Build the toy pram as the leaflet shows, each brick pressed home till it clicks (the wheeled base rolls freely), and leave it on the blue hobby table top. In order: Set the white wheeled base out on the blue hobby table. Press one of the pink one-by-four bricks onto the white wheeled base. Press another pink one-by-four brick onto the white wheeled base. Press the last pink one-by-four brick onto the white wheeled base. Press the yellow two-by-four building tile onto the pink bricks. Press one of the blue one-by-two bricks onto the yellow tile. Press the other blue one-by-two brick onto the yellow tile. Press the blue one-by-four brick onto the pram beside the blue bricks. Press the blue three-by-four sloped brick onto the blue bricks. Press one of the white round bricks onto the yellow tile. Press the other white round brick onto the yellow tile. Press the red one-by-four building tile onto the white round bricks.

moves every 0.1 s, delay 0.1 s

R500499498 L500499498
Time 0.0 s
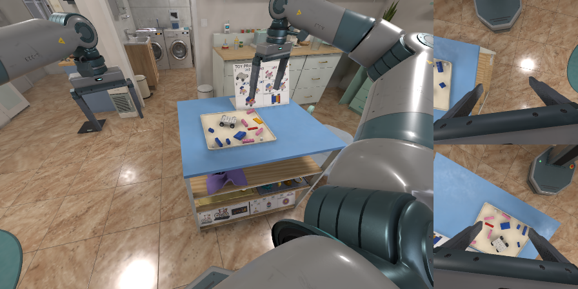C543 R548569403500600500417500445128e611526350 L413581367500600500417500445128e387526286 E467543

E491500
E467500
E433500
E401500
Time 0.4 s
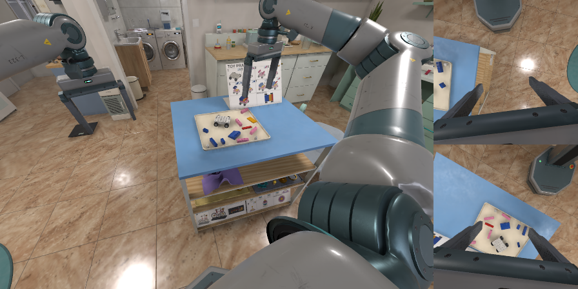C543 R536569406500600500421500439128e602526358 L403581360500600500421500439128e384526278 E462543

E378500
E370500
E378500
E402500
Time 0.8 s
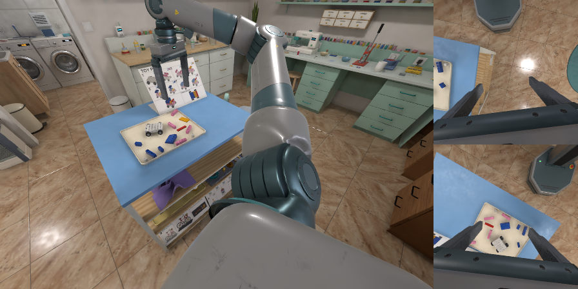C543 R446569402500600500461500408128e528526391 L353581297500600500461500408128e376526215 E433543

E437500
hold
hold
hold
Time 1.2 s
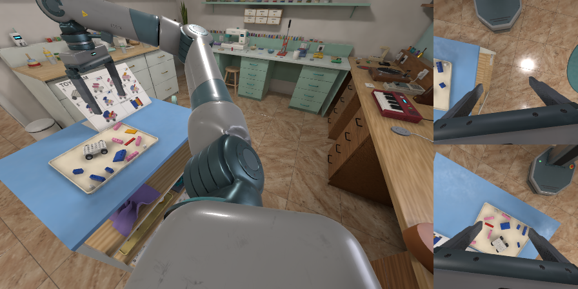C543 R402569380500600500488500401128e483526393 L341581254500600500488500401128e385526182 E417543

hold
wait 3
E510501
E531502
E560504
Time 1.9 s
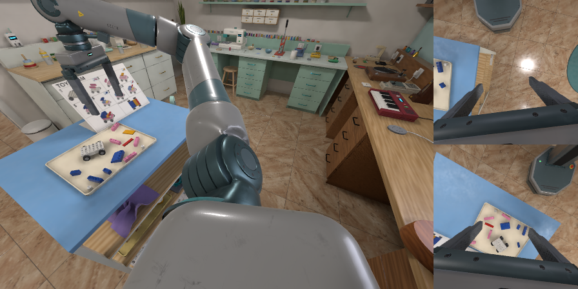C543 R402569380500600500488500401128e483526393 L341581254500600500488500401128e385526182 E417543

E590505
E617507
E639508
E655509
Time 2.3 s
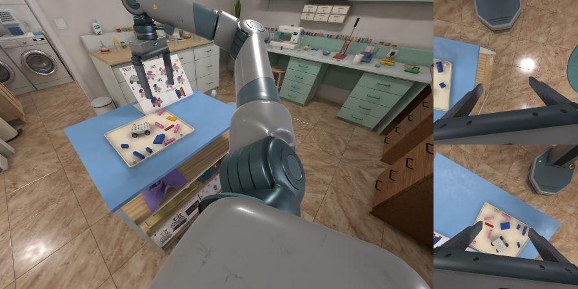C544 R456568404500600500456500410128e536525390 L357580305500600500456500410128e375526223 E436544

E663509
E662509
E653509
E637508
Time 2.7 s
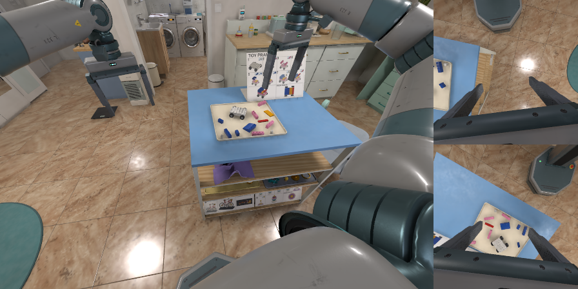C546 R575568394500600500409500458128e628525332 L435580380500600500409500458128e397525304 E476547

R499498499 E614506
E585505
E552503
hold
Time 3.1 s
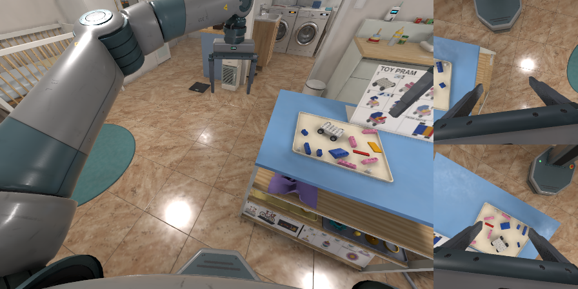C548 R647567334500600500401500511128e661524253 L519579393500600500401500511128e448524347 E506548

hold
hold
hold
hold
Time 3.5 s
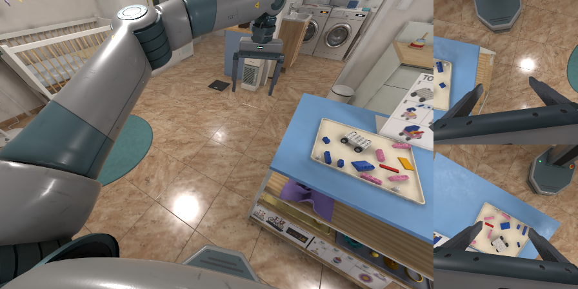C548 R655567321500600500402500520128e662524239 L534579390500600500402500519128e459524351 E512549

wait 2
B502497496
B505490488
B508481479
B512472469
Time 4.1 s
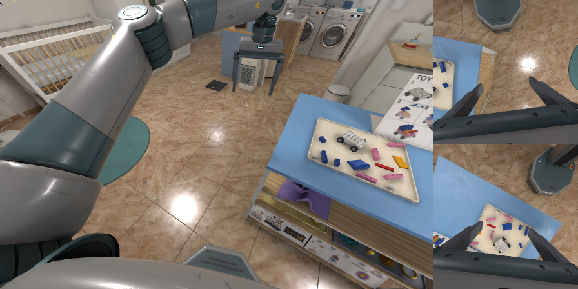C548 R656566321500600500402500519128e662524240 L534579391501600500402501519128e458524351 E512549

B516465460
B519458452
B520451445
B522446438
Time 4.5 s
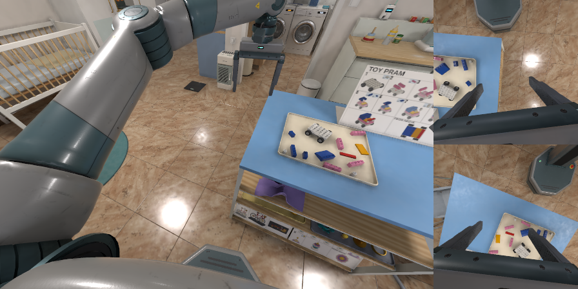C549 R656567321500600500402500520128e659524241 L534579390500600499402500519128e454524349 E512549

B524442433
B525438430
L499499499 B525436428
B525436427
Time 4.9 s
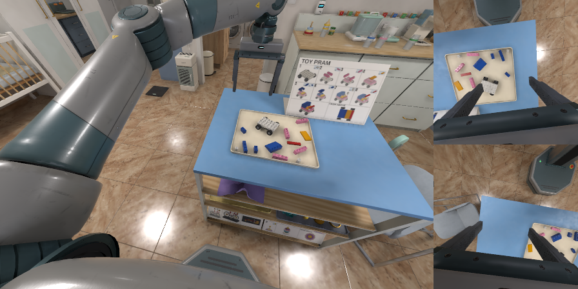C549 R655567320500600500402500520128e658524242 L534579390500600499402500519128e452524349 E512549

B526437428
B525438430
B524441433
B522445437
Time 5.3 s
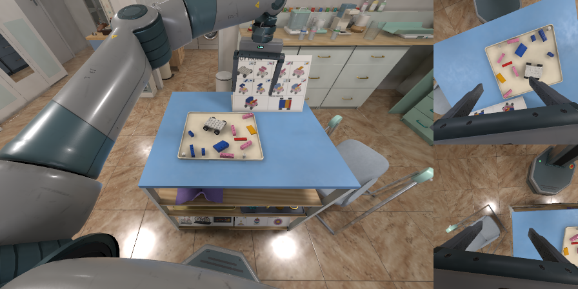C549 R655567320500600500402500520128e658524241 L534579390500600499402500519128e452524349 E512549

B521451443
B518457451
B515464459
B512472467
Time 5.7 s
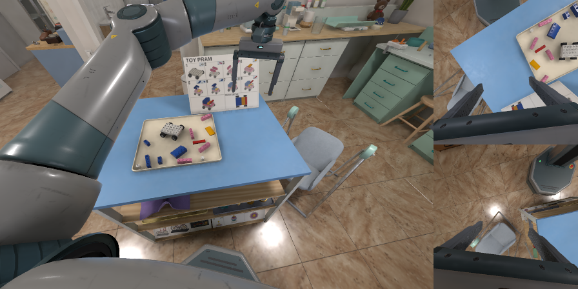C548 R654567320499600500402499520128e658524241 L533579390500600500402500519128e453524350 E512549

B509481477
B506489487
hold
hold
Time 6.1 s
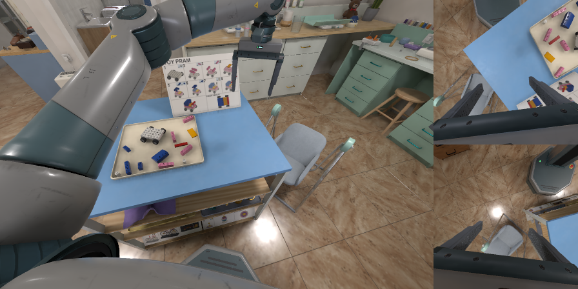C548 R654567321500600500402499519128e660524239 L533579391500600500402500519128e457524351 E512549

hold
hold
hold
hold
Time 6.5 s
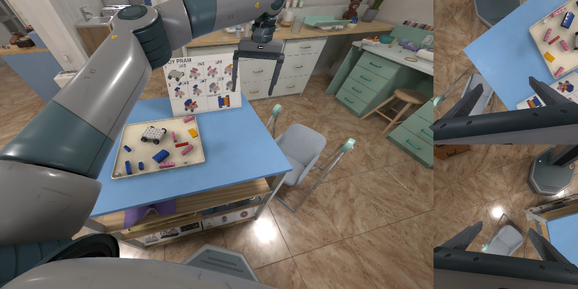C548 R655567321500600500402500520128e662524239 L534579391500600500402500519128e459524351 E512549

hold
hold
R495498499499501500490 L495499499500499500460
R492499500498503500500 L490499498500496500460
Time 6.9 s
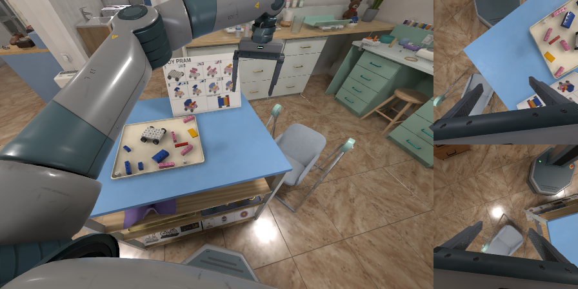C548 R655567321500600500402500520128e662524239 L534579391500600500402500519128e459524351 E512549

R481501503495507501500 L476501498500491500460
R468503507492512502500 L460504498500485500485
R452507510489518503500 L443511498500479499500
R440513513486523505500e486486542 L431518497500474499500
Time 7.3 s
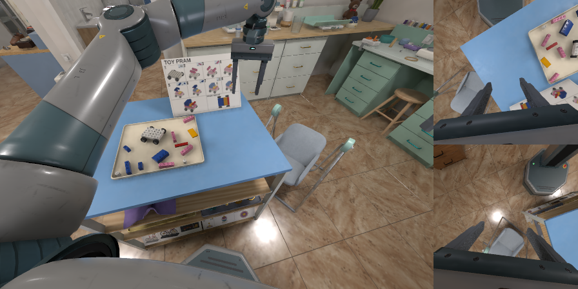C548 R648568322498600494404500529118e660522243 L525580390500600500400500507078e451524352 E512549

R433520515485526507500e484488546 L424525497500471500500
R430526515485527509500e484494546 L422530496499470500500
R430533516486527511500e485501544 L422536495499470500500
R429537516486527512500 L423540495499470500500
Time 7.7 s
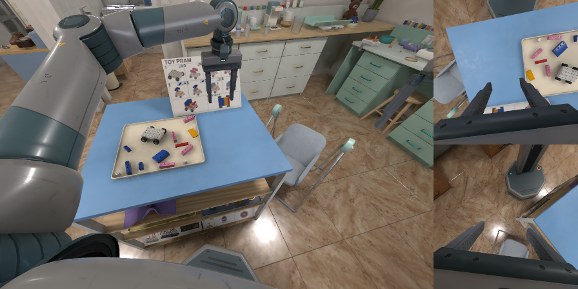C548 R626575327486597478417501556118e656518257 L500589389500600501404501473078e427528352 E512549

R429541517487527513500 L422543495499470500500
R428543518488527514500e490520536 L422543496499470500500
R428545519490527515500e493524529 L422544496499470500500
R429546520492527515500e494528527 L423543496500470500500
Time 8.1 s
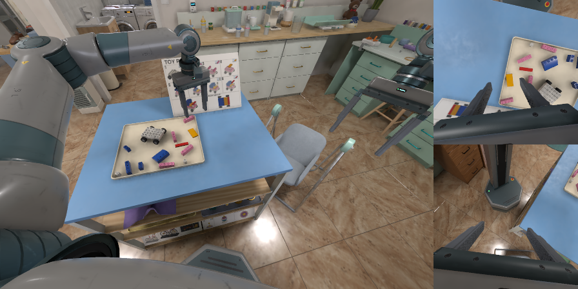C548 R602590333464589471439501579118e652521270 L473604388501600500419500441078e402536347 E512549

R430547521493527516500e496533523 L422541496500470500500
R430547522494527517500e497534519 L422537496500470500500
R430546523496527518500 L423531496500470500500
R431545524497527518500 L425525496500470501500e457511467
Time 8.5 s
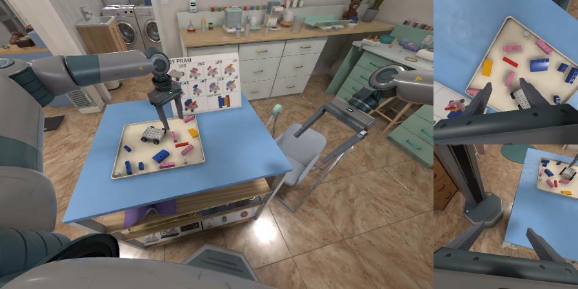C548 R578606341441578478466501594118e650531278 L447618387501600500446501416078e381544337 E512549

R431542524498528518500 L433518496500473501500e464508470
R432539525499528519500 L443510497500477501500e473503475
R432535526501528519500 L460505498500485500500
R433531527503528519500e494552509 L476502498500491500500
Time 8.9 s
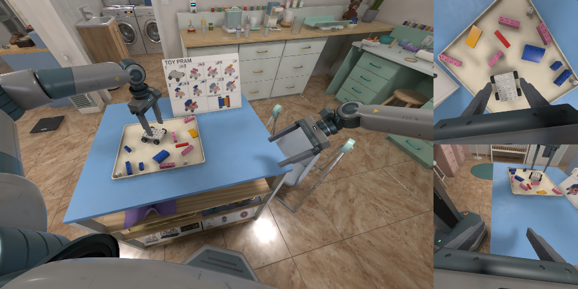C548 R554621349422563497497501600118e649544284 L425625386500600500474500403078e367547325 E512549

R434523528505528518500 L489498499
R437518527505528517500
R446512523505525515500
R456505520505521513500
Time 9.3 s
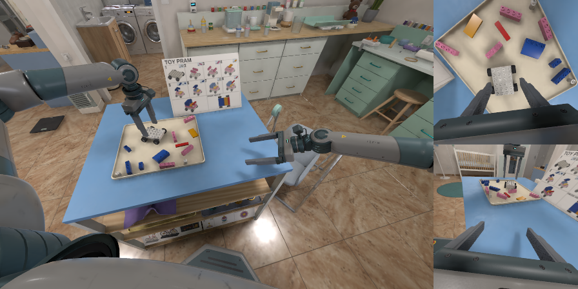C548 R531630358414545525529501596118e646561288 L420625386501600500479500402078e364547322 E512549

R471500514505515509500
R483498508504509505500 L501499499
R493498504
hold
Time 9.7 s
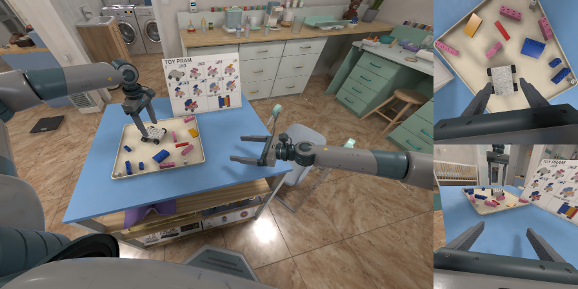C548 R521631363416536541544500590118e642574290 L420625386501600500479500402078e364547322 E512549

hold
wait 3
R501498498 L501498498
L501497498
R501498498 L501497498
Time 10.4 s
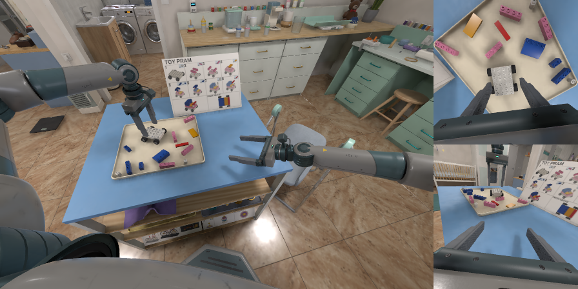C548 R520631363416535542545500590118e642575290 L420625386501600500479500402078e364547322 E512549

hold
hold
L501501502
L500502504
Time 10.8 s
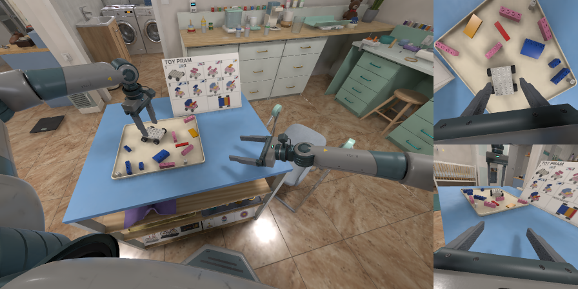C548 R521630363416535542545500590118e642575290 L421625386501600500479500402078e364547322 E512549

L499503506500501500500
L499503506500502500500
L499504504
L500505502
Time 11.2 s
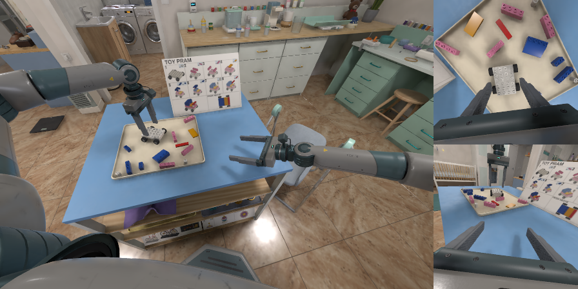C548 R521630363416535542545500590118e642575290 L420626388501600500478500402078e365547323 E512549

L500510500
L501515500
L501519499
L501520499
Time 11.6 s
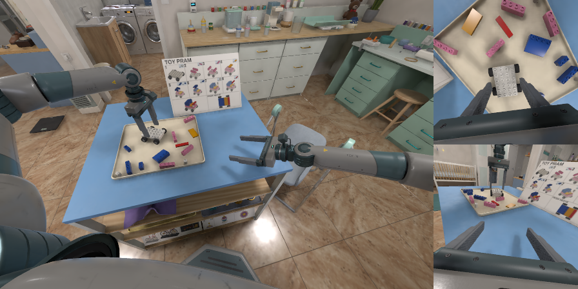C548 R521630363416535542545500590118e642575290 L420630389501600500477500403078e366549324 E512549

L500515499
L500509499
L500504499
L501501499500500500460
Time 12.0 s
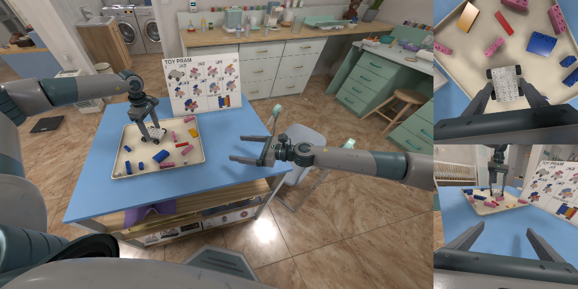C548 R521630363416535542545500590118e642574290 L420636389501600500477500403078e366551324 E512549

L501499499500500500460
L500499499500500500460
L500499499500500500490
L500498499500500500490
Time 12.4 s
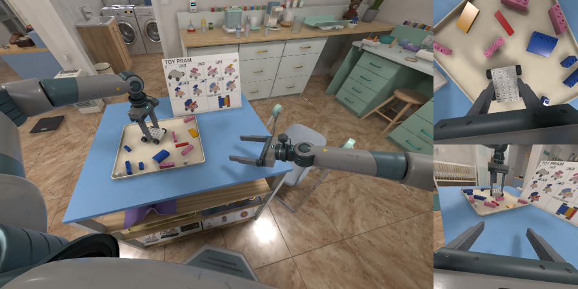C548 R521630363416535542545500590118e642574290 L420636389501600500477500403063e366551324 E512549

L500494499500500500490
L500487499
L501474499
L501465498
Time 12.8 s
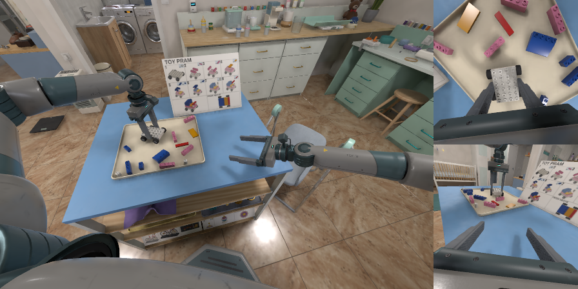C548 R521630363416535542545500590118e642575290 L420634389501600500477500403063e366551324 E512549

L502467498
L503475498500499501500
L511486497500495501500
L522493495500490500500
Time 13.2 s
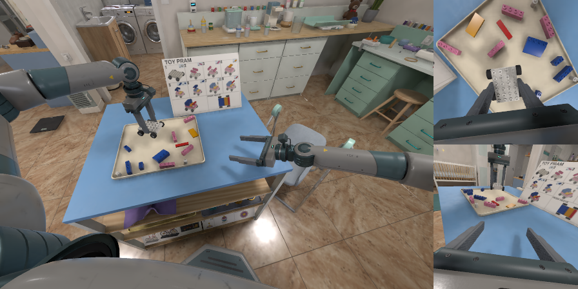C548 R521630363416535542545500590118e642575290 L420624389500600500478500402063e365548324 E512549

L539497491500482500500
L554498488500475500500
L568498485500470500500e534496529
L574498484500467500500
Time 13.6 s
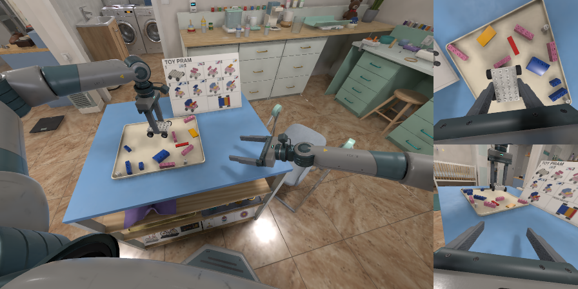C548 R521630363416535542545500590118e642575290 L434623386500600500501500400063e370547328 E512549

L577498483500465500500
L578499483500465499500
L578499483500464499500
L577499483500464499500e556499530
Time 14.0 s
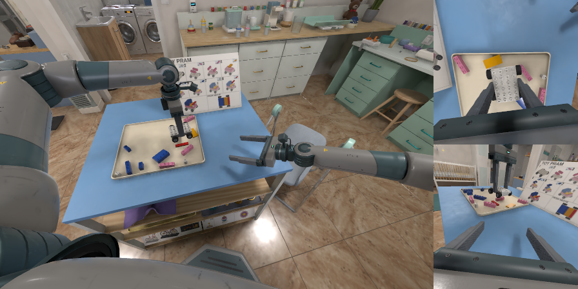C548 R520630363416535542545500590118e642574290 L461623381500600500540500409063e384546339 E512549

L577498483500464499500e560496528
L576498483501465499500
L571499484501467500500
L563500485500471500500
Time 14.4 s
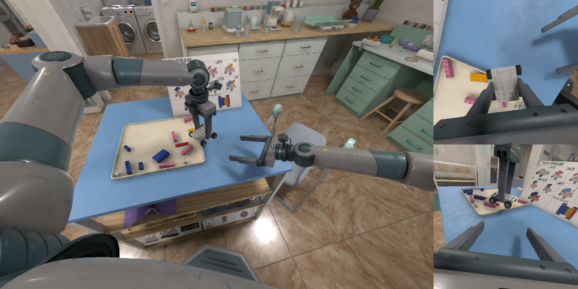C548 R520630363416535542545500590118e642574290 L487622375500600500575500433063e404544349 E512549

L546504489500478500500
L530510493500486499500
L515521496501493499500
L506529498
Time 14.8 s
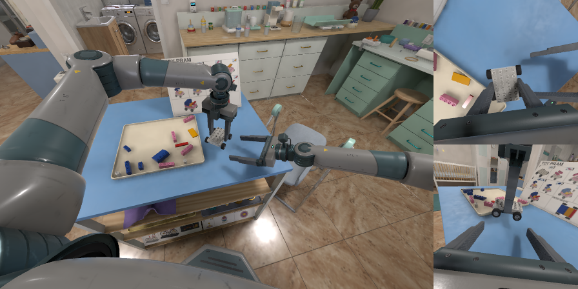C548 R520630363416535542545500590118e641574290 L502625372500600500589500454063e419545353 E512549

L501529498
L500522499
L499514499
L500508499
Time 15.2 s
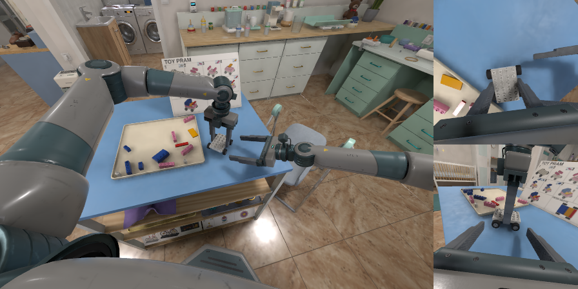C548 R520630363416535542545500590118e642574290 L503634372500600500589500455063e421551354 E512549

L499505499
L499503499
hold
hold
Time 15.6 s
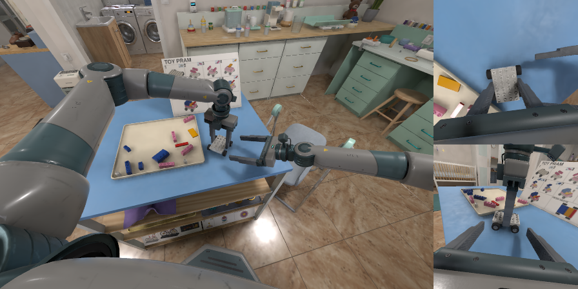C548 R520630363416535542545500590118e642574290 L503636372500600500589500455063e422552354 E512549

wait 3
L499499499
hold
hold
L499499499500499500515
hold
hold
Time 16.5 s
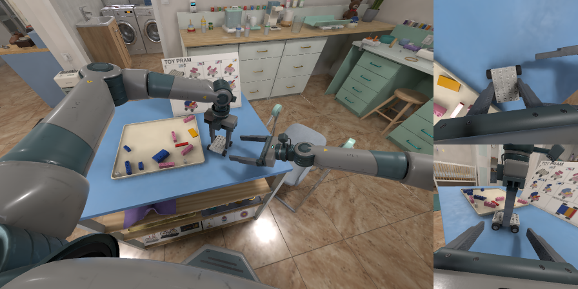C548 R520630363416535542545500590118e642574290 L503636372500600500589500455076e421553354 E512549

hold
R499500500 L499496500
R498501500 L499491499
R495503502 L499484499
R491505504 L500478499
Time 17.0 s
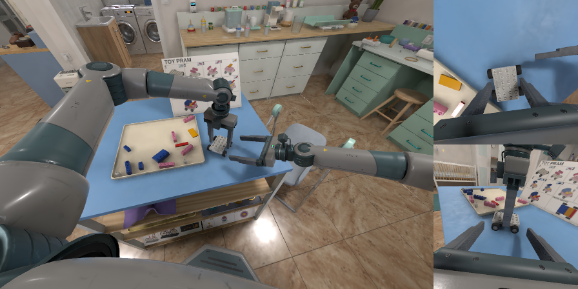C548 R520630363416535542545500590118e641574290 L503635372500600500590500456078e421552354 E512549

R486508506 L497479498500501500500e497486499
R483510508 L491486498500502500500
R481511509500501500500 L477494495500504500460
R480510509 L460497493500507500460
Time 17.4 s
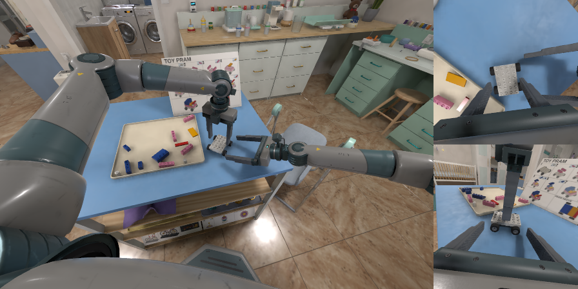C548 R515632366416535542544500590118e638576293 L501628372500600500589500454073e420547354 E512549

R480509508 L442499490500509500472
R482508508 L430500487500511500500
R485505506 L428500486499512500500
R490503504 L435500487499511500500e442498473
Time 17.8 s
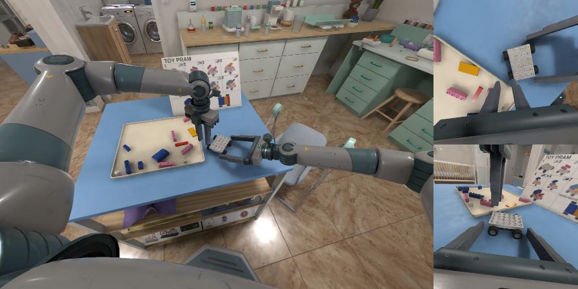C548 R509636369416535542545500589118e633579298 L482628368501600501583500445030e403546349 E512549

R495501502501500500470 L450500490499509501500e457499478
L468501493500506501500e475499486
L484502495
L493501498
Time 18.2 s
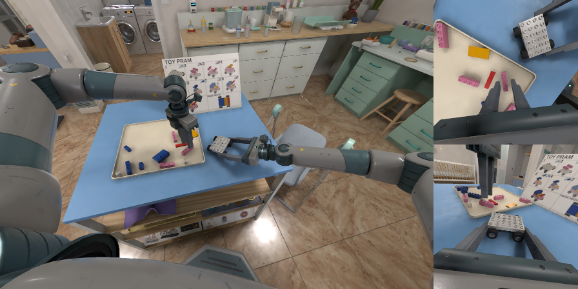C548 R508638370416534542545500589095e631582299 L466630365501600500577500437030e387548340 E512549

hold
hold
R500500499500500500490
hold
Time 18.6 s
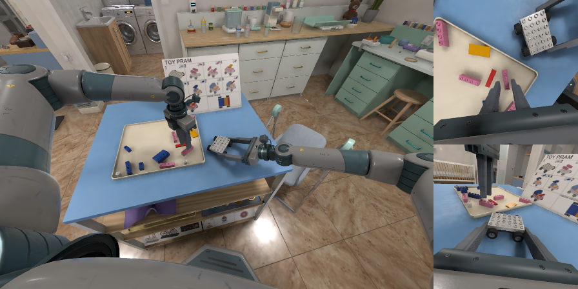C548 R507638370416534542545500589095e631583299 L465630365500600500577500436030e385548339 E512549

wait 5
L501499499
hold
hold
hold
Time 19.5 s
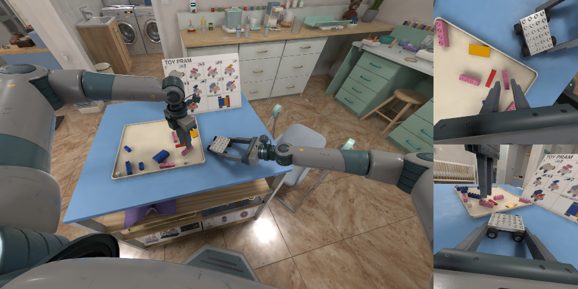C548 R507638370416534542545500589095e630583299 L465630365500600500577500436030e385548340 E512549

L501503500
L501508500500501500500
L500516500
L500522500
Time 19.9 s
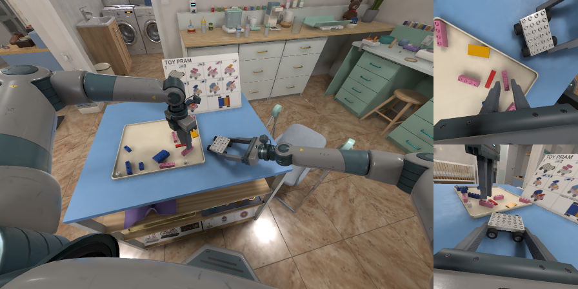C548 R507638370416534542545500589095e630583299 L465632366500600500577500436030e385549340 E512549

L500522499
L500516499
L500508499
L500503499500500500470
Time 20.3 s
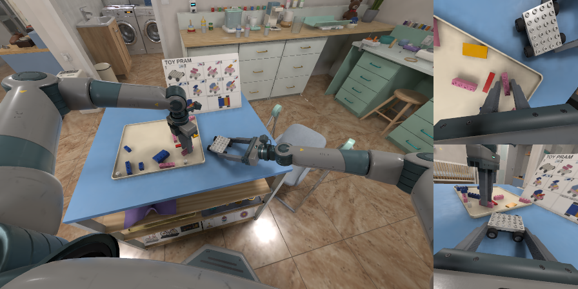C548 R507638370416534542545500589095e630582299 L465639366500600500577500436030e386553340 E512549

hold
hold
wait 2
L500494499
L500488499
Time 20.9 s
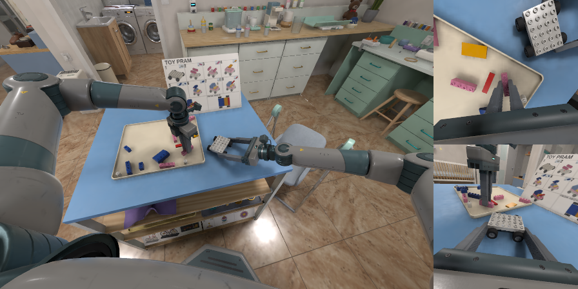C548 R507638370416534542545500589095e630583299 L465640366500600500577500436015e386553340 E512549

L500478499
L501472498
L502476499
L506484500500499500500
